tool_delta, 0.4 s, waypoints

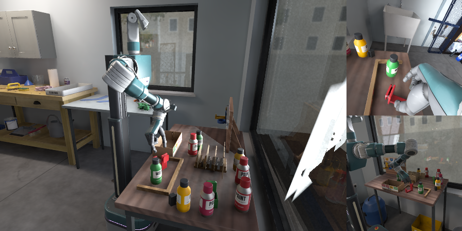R -59 449 866, 30 93 -23, -66 3 -75, 32, tips 15 14 124, 15 79 125, 6 43 74, -10 40 66, -21 39 60. Base. Camera 560, 0 31 95, 100 -2 0

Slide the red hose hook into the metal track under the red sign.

R491504512500500500499t500500500i500500500m500500500r500500500l500500500
